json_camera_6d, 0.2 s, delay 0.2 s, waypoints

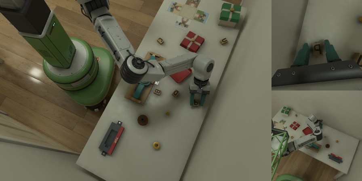R 316 63 1157, 1 81 58, -99 -6 9, 44. Base. Camera 1165, -7 -33 -94
{"arm": {"position": [0.316, 0.063, 1.157], "rotation": [-0.107, 0.582, -0.806, -0.994, -0.059, 0.090], "gripper": 0.044}, "base": [0.000, 0.000, 0.000]}

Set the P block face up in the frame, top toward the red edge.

{"arm": {"position": [0.317, 0.063, 1.160], "rotation": [-0.123, 0.580, -0.806, -0.992, -0.069, 0.102], "gripper": 0.004}, "base": [0.000, 0.000, 0.000]}
